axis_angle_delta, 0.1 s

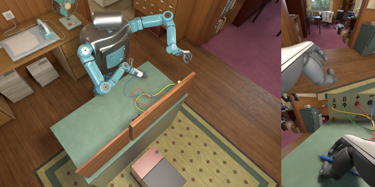R 373 144 -2, 0 72 -69, 100 0 0, 14, tips 17 26 107, 17 67 107, 6 43 74. L 625 441 160, 70 6 -71, 7 -100 -1, 14, tips 17 -26 107, 17 -68 108, 6 -43 75. Base. Camera 1045 -599 1294, -35 38 -86, 68 73 4

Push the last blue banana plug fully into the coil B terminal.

right position: 0.0 0.0 -0.3; rotation: -0.75 0.64 -0.17 0.2; gripper: 1.5; thumb: 0.0 -0.1 0.0; index: 0.0 0.1 0.0; middle: 0.0 0.0 0.0
left position: 0.0 0.0 0.0; gripper: 1.5; thumb: 0.0 0.0 0.0; index: 0.0 0.0 0.0; middle: 0.0 0.0 -0.1
base: 0.0 0.0 0.0
